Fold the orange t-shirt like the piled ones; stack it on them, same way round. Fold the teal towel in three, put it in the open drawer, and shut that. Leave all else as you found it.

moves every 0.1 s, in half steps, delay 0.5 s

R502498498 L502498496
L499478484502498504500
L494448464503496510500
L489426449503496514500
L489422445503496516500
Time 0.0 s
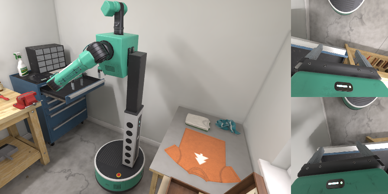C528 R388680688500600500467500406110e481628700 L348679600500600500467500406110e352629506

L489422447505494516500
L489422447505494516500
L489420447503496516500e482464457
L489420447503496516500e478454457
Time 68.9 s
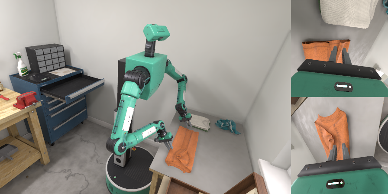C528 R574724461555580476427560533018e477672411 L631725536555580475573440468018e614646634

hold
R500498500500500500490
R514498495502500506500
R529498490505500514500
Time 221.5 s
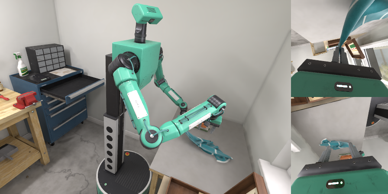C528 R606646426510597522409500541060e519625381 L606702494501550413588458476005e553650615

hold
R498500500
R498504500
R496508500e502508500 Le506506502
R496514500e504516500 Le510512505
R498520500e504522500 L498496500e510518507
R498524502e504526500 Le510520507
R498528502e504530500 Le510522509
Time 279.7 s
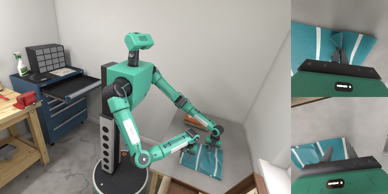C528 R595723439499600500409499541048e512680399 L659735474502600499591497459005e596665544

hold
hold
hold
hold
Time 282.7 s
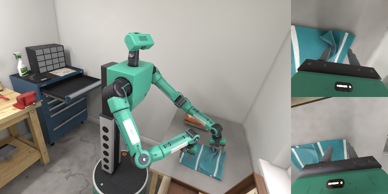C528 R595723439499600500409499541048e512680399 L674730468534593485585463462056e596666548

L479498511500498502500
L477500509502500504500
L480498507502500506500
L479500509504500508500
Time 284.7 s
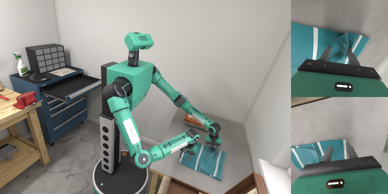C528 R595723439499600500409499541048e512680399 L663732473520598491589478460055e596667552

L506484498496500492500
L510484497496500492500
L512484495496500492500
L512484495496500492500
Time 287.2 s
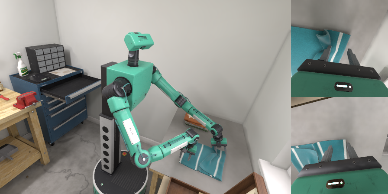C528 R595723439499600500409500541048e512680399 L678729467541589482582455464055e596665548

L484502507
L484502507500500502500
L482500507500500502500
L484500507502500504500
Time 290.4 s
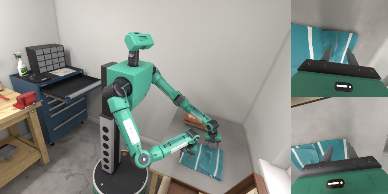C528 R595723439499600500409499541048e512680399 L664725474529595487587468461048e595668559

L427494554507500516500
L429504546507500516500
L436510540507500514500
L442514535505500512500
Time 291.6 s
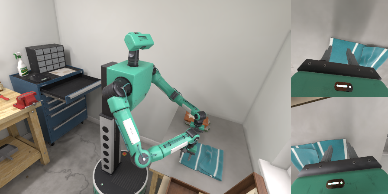C528 R595723439499600500409499541048e512680399 L629723500502600499591498459048e589672585

hold
R510504499 L508504496
R524512497 L521512491
R532522498 L529520488
R534530496500500498500 L533524488
R530534496 L529528490
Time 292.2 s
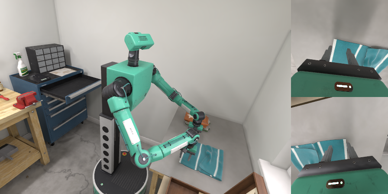C528 R595723439499600500409499541048e512680399 L627724501500600500591500459048e588672586

R524534495 L521530489
R516534497 L514530493
R510528501 L510526495
R504516500 L504514498
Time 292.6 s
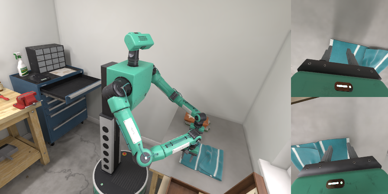C528 R599726439499600500409499541048e515679401 L631726500500600500591500459048e589673583

R500504500
hold
hold
L498500500
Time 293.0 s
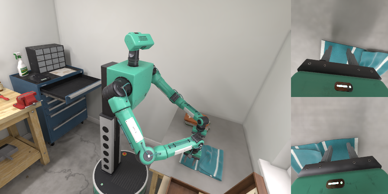C528 R605734438500600500409500541048e518679404 L636733497500600500591500459048e590673578

R498500500 L498502500
L498502500
R498502500 L498502500
L498504500
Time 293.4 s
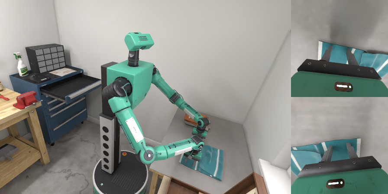C528 R606736438500600500409500541048e518679405 L637735497500600500591500459048e589674578

R498502500 L498504502
R498502500 L496504502
R498502500 L498506500
R498502500
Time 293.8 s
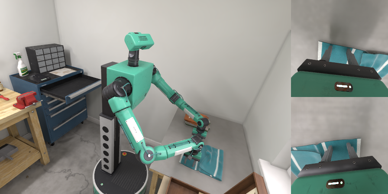C528 R606736438500600500409500541048e518679405 L637736497500600500591500459048e589674578

hold
hold
R496502500 L496504502
R490502503 L488504505
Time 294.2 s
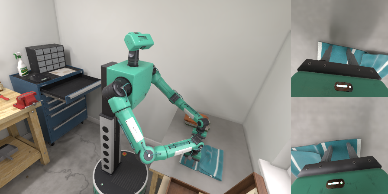C528 R606737438500600500409500541048e518680406 L637736497500600500591500459048e589674577

R482502507 L479504509
R473500511 L471504512
R471502510 L469504514
R471502510 L469502514
R471502510 L467504514
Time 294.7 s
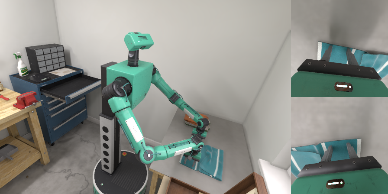C528 R606737438500600500409500541048e518680406 L637736497500600500591500459048e589674577

R469502512 L465504516
R465502514 L463504516
R461502514 L461504518
R459502516 L457502520
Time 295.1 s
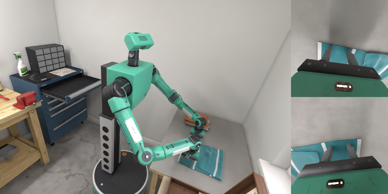C528 R602737440500600500409500541048e515681405 L633736499501600499591499459048e588675581

R459502518 L455504519
R457502518 L453504519
R455502517 L453502521
R455502517 L451504523
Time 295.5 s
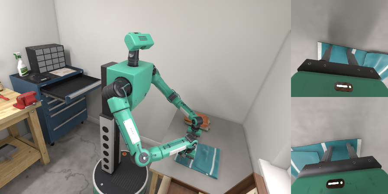C528 R596737443501600500409501541048e511683404 L626736502500600499591499459048e585676586

R455502517 L451504523
R453502517 L451502523
R455502517 L451504521
R457502518 L453504519
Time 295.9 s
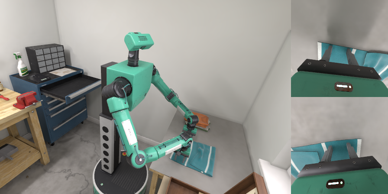C528 R588737446501600500409501541048e506686402 L618737506501600499591499459048e582677592

R459502518 L455502519
R459502518 L457502520
R461502516 L459504520502500500500
R463502514 L461502518
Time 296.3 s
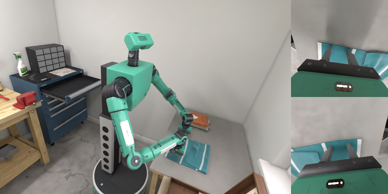C528 R579737450501600500409501541048e500688401 L608737510500600499591499459048e578677599

R465502512 L463502516
R469502510 L465504514
R471502510 L469504512
R473502511 L471504512
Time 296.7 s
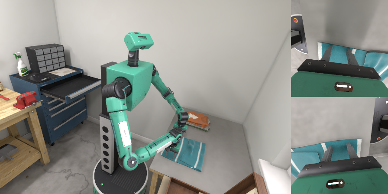C528 R571737454501600500409501541048e495689401 L599737514500600499591499459048e574677604

R473502511 L471502512
R475502509 L473502511
R484502505 L484504507
hold
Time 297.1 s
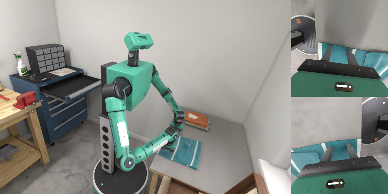C528 R565737456501600500409501541048e490691401 L592737517501600500591499459048e572677608

hold
R494502502 L490504505502500502500
R490504503502500502500 L483504509
L486504507502500502497
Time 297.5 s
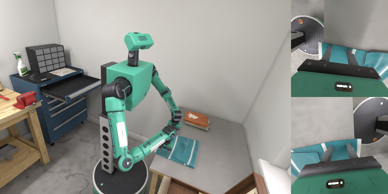C528 R560737458500600500409500541048e488691401 L587737519501600500591499459048e570677610

L492504504500500502509
L496504502
hold
hold
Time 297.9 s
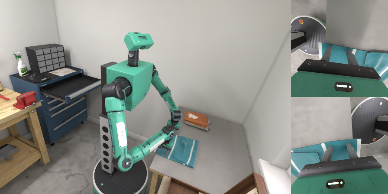C528 R559737459500600500409500541048e487692401 L586737520500600500591500459049e569677611

hold
hold
hold
R494484500498500498496 L496484502500498498497
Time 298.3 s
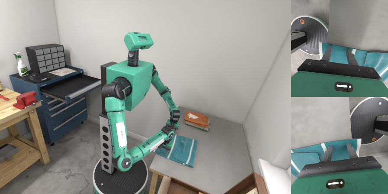C528 R559737459500600501409500541048e487692401 L585737520500600500591500459047e569677612

R492464500496500496500 L496466502498498494500
R492460502495500490500 L496462502497500488500
R490468503493500486500 L494468504495500486506
R486474505491500481500 L488474505493500484500
R482476505491500479500 L486474505491500479500
R480478507491500479500 L482478507491500477500
R477480509491500477500 L477480509491500477500
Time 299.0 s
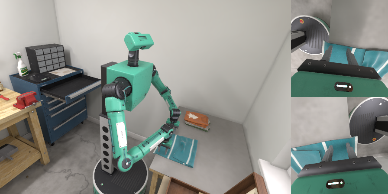C528 R558733459502600499409503541044e487691400 L584733521503600499592497460048e569676613

R475486509489500475500 L475486511489500475500
R471492508487500473500 L475490511487500473500
R471494512488500471500 L471494510488500471500
R469496512488500471500 L471496512488500469500
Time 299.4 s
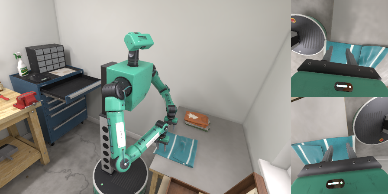C528 R555727460516598492410518540044e484691398 L582727522516598493590483460044e567674617

R467498512486500469500 L469498512488500469500
R465498514486500469500 L467498512486500467500
R467498516486500467500 L465498514486500467500
R467500514486500467500 L467498514486502467500
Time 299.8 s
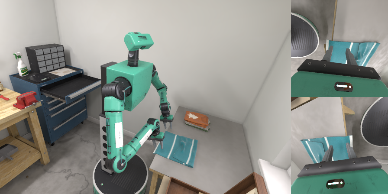C528 R550725462534593484415537538044e478691397 L577724524534593486585463463044e562672624

R469502512486500467500 L471500512486502467500
R473502509486500467500 L473500511486500467500
R480502507486500469500 L478502507486500467500
R482504507488500469500e488504505 L484504505488500469500
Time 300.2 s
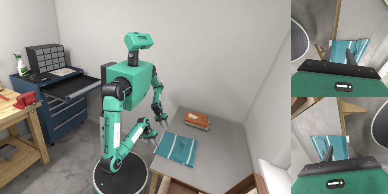C528 R543724465554581476426559533044e471693398 L571724527554581477574441467044e552672630

R486512507488500471500 L486512505488500471500
R488520505487500473500 L488518505488500471500
R488524505489500475500 L488524505489500473500
R488526503489500475500 L490526503489500475500
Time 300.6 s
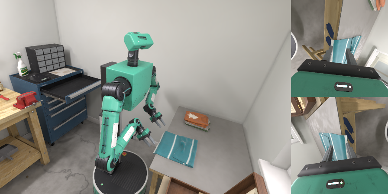C528 R537725468571562468443578525044e464694400 L565724530571563469558422474044e543671635

R492526502491500477500 L490526501489500477500
R494526502491500479500 L494524502491500479500
R496524500491500481500 L498522500493500482500
R502520498493500484500 L502520498493500484500
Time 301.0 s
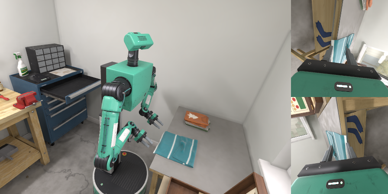C528 R535728469582543463460590517044e461695402 L562728531582544464540410482044e536673636

R516520493495500486500 L517518491493500486500
R529518488495500488500e524502501 L529518488495500488500
R523510489 L523512489498500492500
R508504494
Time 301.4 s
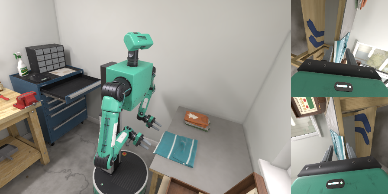C528 R533733470587528461474596511044e460696405 L561733531588529462526404488044e532677633

L498498500
hold
hold
hold
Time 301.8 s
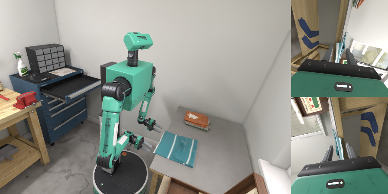C528 R537738468590515460486599506044e463698407 L565737529590516460515401493044e531681629

hold
R500500500 L498500500
hold
hold
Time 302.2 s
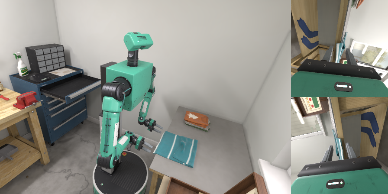C528 R538738468590516460485599506044e464698407 L565738529590516460514401493044e532681629

hold
R506504496498500496500 L506504496496500498500
R516508493498498494500 L515510491496502496500
R525506489498498494500 L523508487496502494500e517508485
R529502488 L527502487
R527502487 L527500487
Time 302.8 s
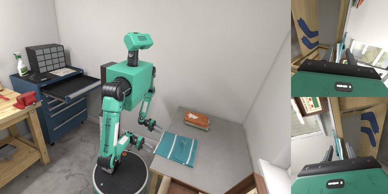C528 R538738468590516460485599506044e464698407 L565738529590516460514401493044e532681628

R523500489 L523500491
R512498493 L512498495
R502498498
hold
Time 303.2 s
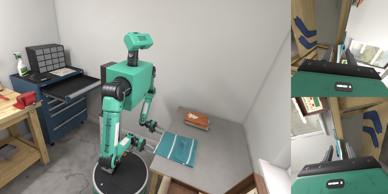C528 R542739466591512460489599505044e466697407 L569739527591512459511401495044e533682626

hold
hold
hold
R498496500500502498460 L498496500500500500460
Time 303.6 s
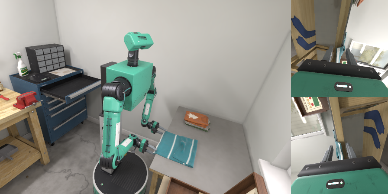C528 R547740464591512460489599505044e468697406 L573739526591512459511401495044e535683625

R498494500500502498460 L498494500500500500460
R498494500500500500464 L498494500500500500464
R500494500 L498492500
R500494500 L498494500
R500494500 L500496500
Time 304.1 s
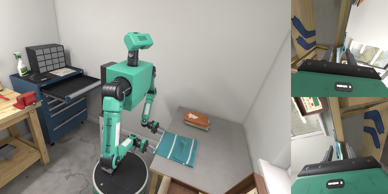C528 R546740464591512460489599505044e468697406 L573739526591512459511401495044e535683625

R500494498 L500496500500500500500
R498496498500502500500 L500496500
L498496500
R498498500
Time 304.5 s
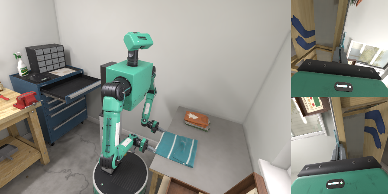C528 R546738464591511460490599505003e468697406 L573738526591512459511401495003e535683626

hold
hold
R498480500502498504500 L500480500502500504500
R498462500503498510500e501490478 L500462498505500510500
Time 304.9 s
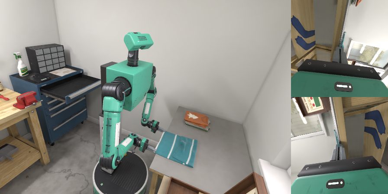C528 R547738464590512459489599505003e467697406 L573737526591512459511401495003e536682626

R500456498505500514500e503488474 L502456498507500512500
R502458496507500514500 L506458498505500514500
R506456494509500515500 L510456497505500516500
R510458493509498517500 L512456493507500516500
R517458491509498519500 L519458491509500519500
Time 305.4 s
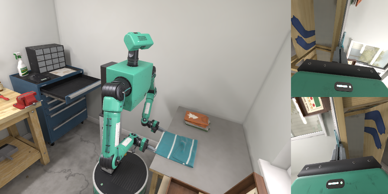C528 R547736464590513459488599505003e467697405 L574736526590513459512401495003e536682627

R523458489509500521500 L521460491509500521500
R525460489511500521500 L525460489509500523500e536482504
R525462489511500523500 L525460487509502525500
R529462486513500525500e533486484 L529462486511502527500
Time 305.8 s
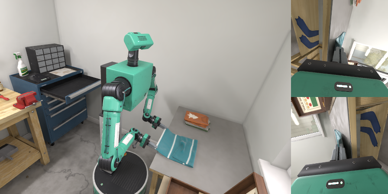C528 R548727463588525461477597511003e467694400 L575727525588525460523403490003e538677631

R535464484513500525500 L533464486511500527500
R537466482513498527500 L537466482510500529500
R539472482512498529500 L539472480512500529500
R541476482514498529500 L541478480512502531500
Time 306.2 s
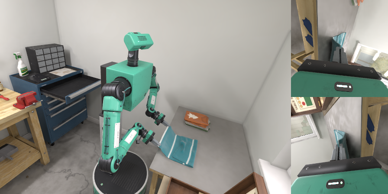C528 R552718461584541464463591517003e470692396 L580718523583540462537409484003e544673633

R541482482514500531500 L541482480512502533500
R541486480514500533500 L541484480514500533500
R543488478516500533500 L541488480514500533500
R543492478516498533500 L543492480514502535500
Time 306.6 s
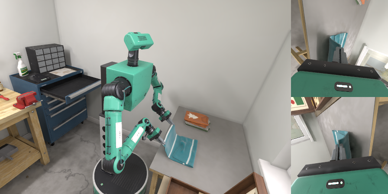C528 R560711458575559469447581525003e477689393 L587710520573559465554419477003e553671631

R543494480516498531500 L543494478514502535500
R543498480516500531500 L543498478514500535500
R543504480514500533500 L543506480514500533500
R543512480514498533500 L543512480512500533500
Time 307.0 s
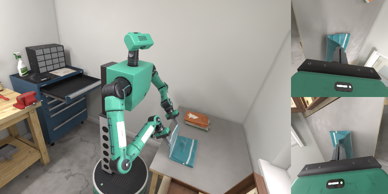C528 R569707454559577476430564532003e486686392 L596706515557577472571436470003e566670623

R543518480514498531500 L541518480512500531500
R541522480512500531500 L539520480514502531500
R537524482512500529500 L537522482514502529500
R535524484513500527500 L535524484513500527500
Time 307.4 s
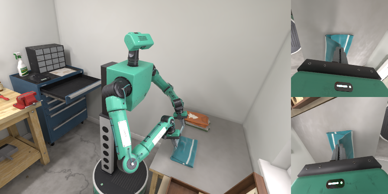C528 R579706449539591487417541538003e496683392 L606706511536591480584459463003e577669613

R531526486511500527500 L531526486513500527500
R527526487511500525500 L527526487511500525500
R523528487511500523500 L523528489511500523500
R521528489509500523500 L521528489511500521500
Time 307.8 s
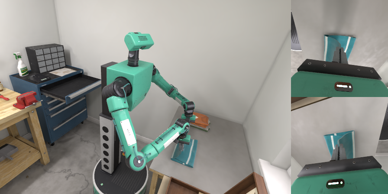C528 R589710445516599497410516540003e507680395 L616709507513599490590484460003e585669601

R519528491507500520500 L519526489511500521500
R517526491507498518500 L515524491509500519500
R514524493507498518500 L514524493509500519500
R512520493507500518500 L512522495509502517500
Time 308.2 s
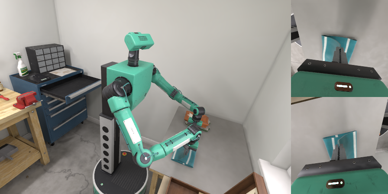C528 R595715442498600505409497541003e515677399 L623715504495600498591504459003e590669589

R510520495507500518500 L510520495509502515500
R510520495505500516500 L508520494509500515500
R508518494503500514500 L506518496507500514500
R502510498504500508500 L504510498506500508500
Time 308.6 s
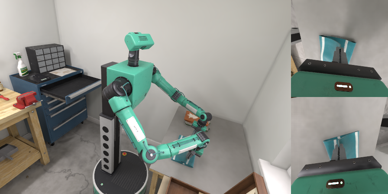C528 R601722440481597512411477539003e523675404 L628722501477597506589523460003e593669579

hold
R496498500500500500500
hold
hold
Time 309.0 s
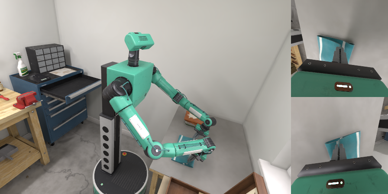C528 R604727438467593517415463537003e530672409 L631727500466593513585537462003e595668569

hold
R506498496500500502500 L504500496502500502500
R512500495500500504500 L510500495
R516504493498498504500 L514504493504502502500
